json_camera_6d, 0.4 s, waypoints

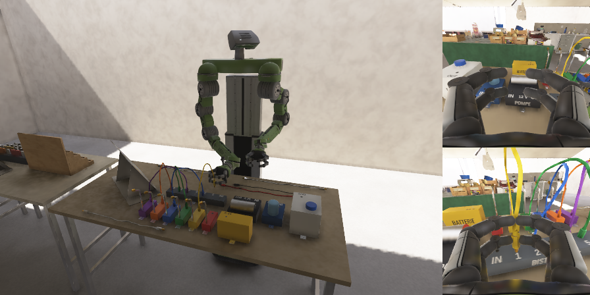R -45 183 1404, -49 37 -79, -87 -15 47, 0, tips 19 -8 129, 18 7 130, -18 11 129, -18 -13 129. L 191 90 1388, -23 44 -86, -97 -5 23, 26, tips 18 21 131, 18 -21 131, -18 -21 131, -18 21 131. Base. Camera 827, -3 -93 -38
{"right": {"position": [-0.045, 0.183, 1.404], "rotation": [-0.055, -0.918, -0.394, -0.869, -0.150, 0.471], "gripper": 0.000, "thumb": [0.019, -0.008, 0.129], "index": [0.018, 0.007, 0.130], "middle": [-0.018, 0.011, 0.129], "ring": [-0.018, -0.013, 0.129]}, "left": {"position": [0.191, 0.090, 1.388], "rotation": [-0.057, -0.894, -0.444, -0.971, -0.055, 0.235], "gripper": 0.026, "thumb": [0.018, 0.021, 0.131], "index": [0.018, -0.021, 0.131], "middle": [-0.018, -0.021, 0.131], "ring": [-0.018, 0.021, 0.131]}, "base": [0.000, 0.000, 0.000]}

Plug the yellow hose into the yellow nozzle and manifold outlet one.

{"right": {"position": [-0.063, 0.221, 1.379], "rotation": [-0.061, -0.915, -0.398, -0.870, -0.146, 0.470], "gripper": 0.000, "thumb": [0.019, 0.009, 0.116], "index": [0.018, -0.020, 0.108], "middle": [-0.018, -0.016, 0.110], "ring": [-0.018, 0.014, 0.109]}, "left": {"position": [0.196, 0.086, 1.389], "rotation": [-0.052, -0.900, -0.433, -0.970, -0.057, 0.235], "gripper": 0.026, "thumb": [0.018, 0.021, 0.131], "index": [0.018, -0.021, 0.131], "middle": [-0.018, -0.020, 0.131], "ring": [-0.018, 0.021, 0.131]}, "base": [0.001, 0.000, 0.000]}
